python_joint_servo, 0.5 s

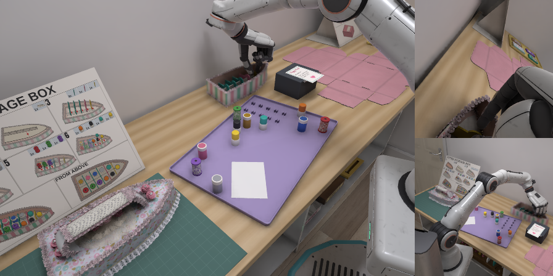R joints 27 55 58 -71 90 81, 623 -474 60, -6 -9 -99, -50 -86 11, 3, tips 21 50 176, 23 84 178, 9 63 100, -14 57 89, -31 56 81. Torso joints 485. Base. Camera 327 534 570, 36 -68 -64, -90 -42 -5
arm.servo_j([0.480, 0.954, 1.011, -1.246, 1.579, 1.413])
arm.gripper.move(0.003)
arm.move_thumb(0.021, 0.050, 0.176)
arm.move_index(0.023, 0.084, 0.178)
arm.move_middle(0.009, 0.063, 0.100)
arm.move_ring(-0.014, 0.057, 0.089)
arm.move_little(-0.031, 0.056, 0.081)
torso.move(0.485)
base.move(0.000, 0.000, 0.000)

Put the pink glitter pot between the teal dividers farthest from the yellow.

arm.servo_j([0.480, 0.944, 1.005, -1.249, 1.593, 1.395])
arm.gripper.move(0.011)
arm.move_thumb(0.021, 0.041, 0.176)
arm.move_index(0.022, 0.092, 0.178)
arm.move_middle(0.008, 0.063, 0.104)
arm.move_ring(-0.014, 0.057, 0.093)
arm.move_little(-0.030, 0.056, 0.084)
